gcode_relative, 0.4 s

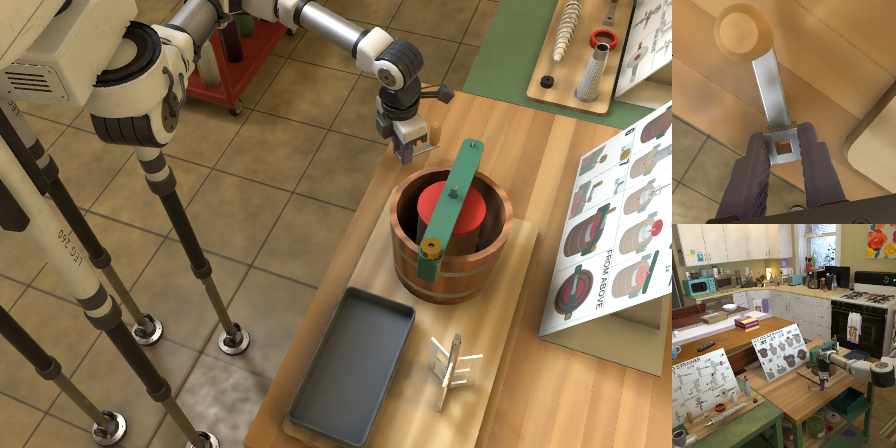R 614 231 49, 6 3 -100, 58 -82 0, 22. Camera 687 -621 987, -15 57 -81, 98 18 -5

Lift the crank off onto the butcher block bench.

G91 G1 X-0.2 Y1.7 Z-26.1 A-0.1 B0.1 C-1.7 S0.4
